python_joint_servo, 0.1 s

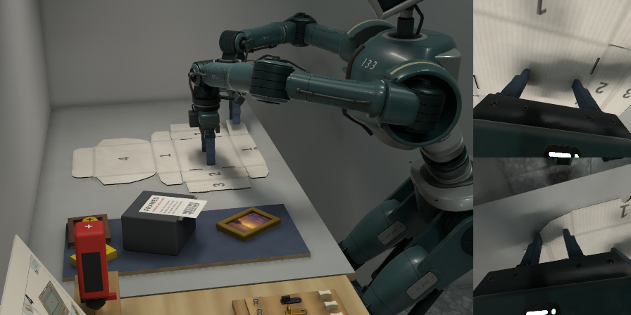R joints 91 63 -87 113 -84 89 -138, 414 -263 837, 0 9 -100, -13 99 9, 42. L joints 101 0 -107 69 107 -79 73, 489 -55 815, 0 0 -100, -12 99 0, 84. Torso joints 244. Base. Camera 484 1681 1505, -4 -93 -38, -100 4 -1
right.servo_j([1.596, 1.108, -1.523, 1.970, -1.469, 1.562, -2.410])
right.gripper.move(0.042)
left.servo_j([1.768, -0.004, -1.861, 1.211, 1.869, -1.377, 1.278])
left.gripper.move(0.084)
torso.move(0.244)
base.move(0.000, 0.000, 0.000)

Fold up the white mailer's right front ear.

right.servo_j([1.631, 1.075, -1.508, 1.975, -1.425, 1.588, -2.370])
right.gripper.move(0.040)
left.servo_j([1.751, -0.006, -1.870, 1.206, 1.863, -1.362, 1.276])
